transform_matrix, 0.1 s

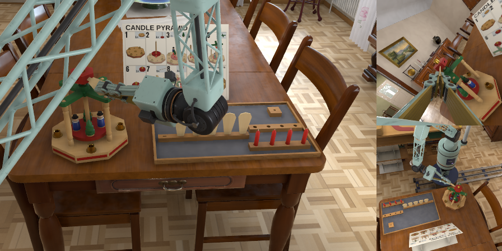R 609 -230 1005, 62 77 -15, 36 -44 -82, 1. Base. Camera -358 -345 1544, 82 -11 -57, -11 -99 4
matrix: 0.697 0.358 0.621 0.609 -0.458 -0.444 0.770 -0.230 0.552 -0.821 -0.146 1.005; gripper: 0.001
base: 0.000 0.000 0.000

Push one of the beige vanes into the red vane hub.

matrix: 0.696 0.358 0.622 0.611 -0.459 -0.444 0.769 -0.227 0.552 -0.821 -0.144 1.005; gripper: 0.000
